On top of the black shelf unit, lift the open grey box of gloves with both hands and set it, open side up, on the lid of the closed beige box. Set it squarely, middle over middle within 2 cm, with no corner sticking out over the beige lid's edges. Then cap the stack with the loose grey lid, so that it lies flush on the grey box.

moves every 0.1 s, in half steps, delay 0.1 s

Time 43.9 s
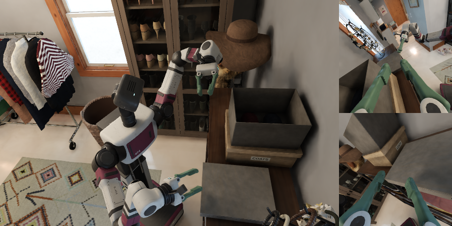C545 R511687348579531552516572433051e432723321 L525641416481536409408526529025e497654511

R477528492549506510500
R485536487547506510500
R491542487547508508500
R501546486547508508500
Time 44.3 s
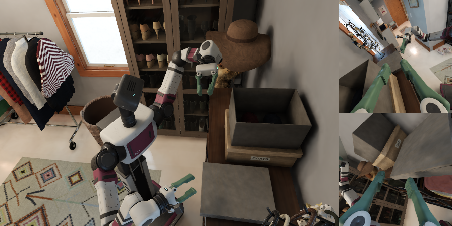C545 R507693346580517558506593464051e420731320 L525641416481536409408526529025e497654511

R509544487545506506500
R509534493532504503500
R508520497518502503500
R502508500508500501500
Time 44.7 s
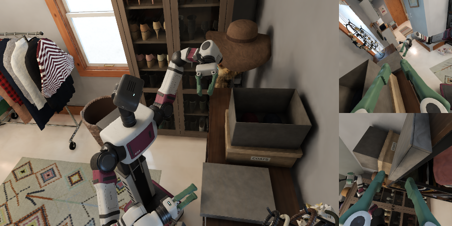C545 R509702343582503558500600495051e416742325 L525641416481536409408526529025e497654511

hold
hold
hold
hold
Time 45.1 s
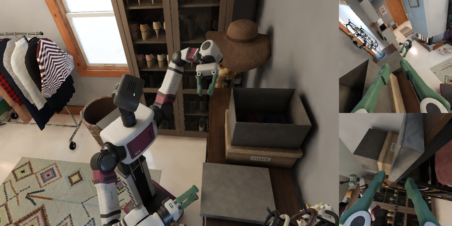C545 R510703343581501558500600499051e416743326 L525641416481536409408526529025e497654511

hold
R496498500
hold
hold
hold
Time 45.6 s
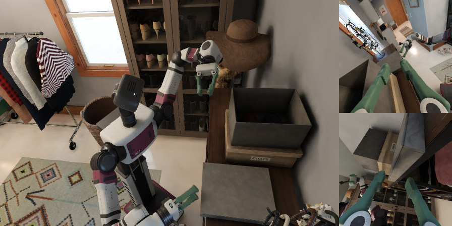C545 R510703343581501558500600499051e416743326 L525641416481536409408526529025e497654511

R498498500
R502500500
R510500499
R516500499
R512500499502502500500
